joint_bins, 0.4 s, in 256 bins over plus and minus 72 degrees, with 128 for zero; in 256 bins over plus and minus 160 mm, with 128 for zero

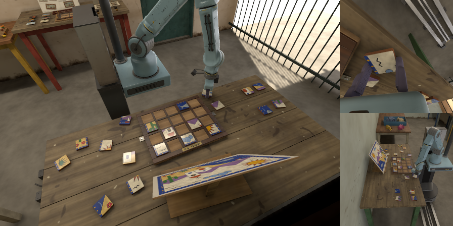R joints 43 38 -5 127 5 18 -24, 333 -291 24, -1 0 -100, 59 81 -1, 51. Torso joints 529. Base. Camera -113 -899 656, 22 63 -75, 93 -37 -4

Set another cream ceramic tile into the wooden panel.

144 118 130 128 117 138 109 165 128 128 128 128
